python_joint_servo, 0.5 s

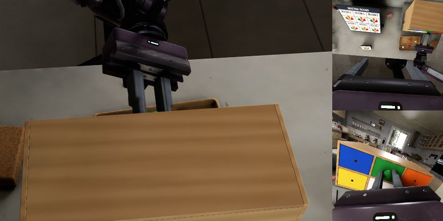R joints 42 14 -103 73 77 -39 -166, 598 -20 211, 100 0 0, 0 -90 43, 25. L joints 144 34 -132 93 -84 41 134, 500 247 483, 0 0 -100, 0 -100 0, 110. Torso joints 861. Camera 1000 -68 754, -60 10 -79, 11 99 4
right.servo_j([0.732, 0.242, -1.799, 1.278, 1.351, -0.675, -2.893])
right.gripper.move(0.025)
left.servo_j([2.511, 0.602, -2.296, 1.618, -1.461, 0.723, 2.344])
left.gripper.move(0.110)
torso.move(0.861)

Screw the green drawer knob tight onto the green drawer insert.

right.servo_j([0.726, 0.243, -1.792, 1.279, 1.350, -0.667, -2.864])
right.gripper.move(0.021)
left.servo_j([2.511, 0.602, -2.295, 1.619, -1.462, 0.723, 2.345])
